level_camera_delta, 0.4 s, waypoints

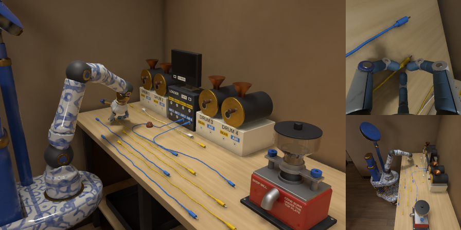R -321 581 1568, -35 79 51, 48 -31 82, 18, tips 0 -17 132, 14 8 132, -15 8 132. Base. Camera 599, 0 34 94, 100 1 0

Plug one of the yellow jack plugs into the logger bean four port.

R499512506500497500493t500505501i496497501m504498501 B500500500
